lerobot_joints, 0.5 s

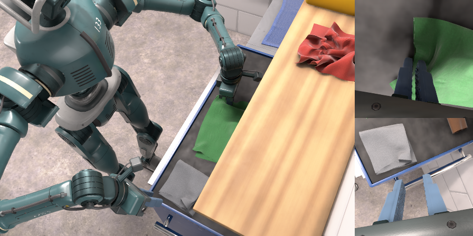R joints 92 72 -81 114 96 -69 -39, 470 -260 580, 36 36 -86, 93 -21 31, 27. L joints 53 40 -56 99 64 -99 57, 471 196 403, 2 -5 -100, 15 -99 5, 7. Torso joints 498. Base. Camera 736 -403 1417, -34 39 -86, 86 49 -12
{"right_j1.pos": 92.0, "right_j2.pos": 72.3, "right_j3.pos": -81.2, "right_j4.pos": 114.0, "right_j5.pos": 96.3, "right_j6.pos": -69.0, "right_j7.pos": -39.4, "right_grip.pos": 25, "left_j1.pos": 53.0, "left_j2.pos": 39.6, "left_j3.pos": -55.9, "left_j4.pos": 98.7, "left_j5.pos": 64.4, "left_j6.pos": -98.6, "left_j7.pos": 57.0, "left_grip.pos": 6, "t1.pos": 497.8, "forward.pos": 0.0, "left.pos": 0.0, "turn_left.pos": 0.0}

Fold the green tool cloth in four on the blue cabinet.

{"right_j1.pos": 92.0, "right_j2.pos": 72.1, "right_j3.pos": -81.2, "right_j4.pos": 113.8, "right_j5.pos": 96.4, "right_j6.pos": -69.1, "right_j7.pos": -39.5, "right_grip.pos": 25, "left_j1.pos": 52.8, "left_j2.pos": 38.9, "left_j3.pos": -56.3, "left_j4.pos": 98.1, "left_j5.pos": 64.3, "left_j6.pos": -98.6, "left_j7.pos": 57.1, "left_grip.pos": 5, "t1.pos": 497.4, "forward.pos": 0.0, "left.pos": 0.0, "turn_left.pos": 0.0}
